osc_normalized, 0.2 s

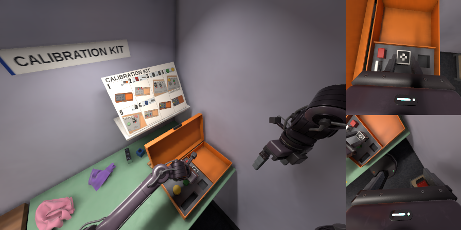R 303 -413 323, 0 0 -100, 0 -100 0, 110. L 425 -174 79, 30 -50 -82, -86 -52 0, 37. Base. Head -9 39. Camera 139 -16 740, 77 -11 -63, -15 -99 0

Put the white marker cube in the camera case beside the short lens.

[0.000, 0.000, 0.000, 0.000, 0.000, 0.000, -1.00, 0.001, 0.000, -0.009, 0.002, 0.002, -0.013, 1.00, 0.000, 0.000, 0.000, 0.000, 0.000]
